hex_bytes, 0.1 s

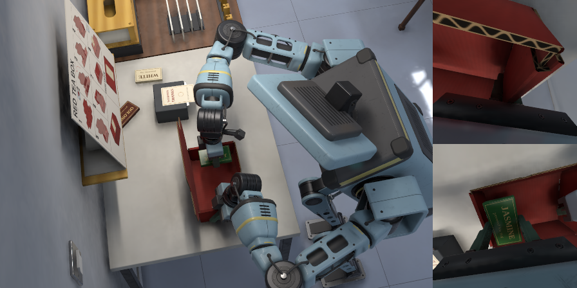R -77 1562 876, 1 100 1, 18 1 -98, 55. L -84 1642 701, -49 87 -9, 18 0 -98, 9. Base. Camera 2468, -4 86 51, 100 5 0

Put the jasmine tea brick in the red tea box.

7EB82D8F08008008008CF800800800800800800F10800800800
